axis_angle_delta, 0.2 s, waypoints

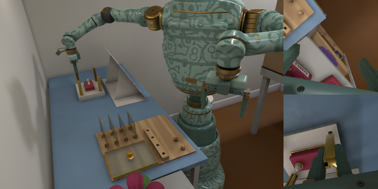R 190 -767 133, -1 1 -100, -67 -74 0, 17. L 499 209 275, 0 0 -100, 0 100 0, 110. Base. Camera 1140 288 685, -75 -44 -49, -48 88 -6

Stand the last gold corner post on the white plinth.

right position: 0.0 0.0 -0.2; rotation: 0.81 -0.59 0.01 0.4; gripper: 0.0
left position: 0.0 0.0 0.0
base: 0.0 0.0 0.0
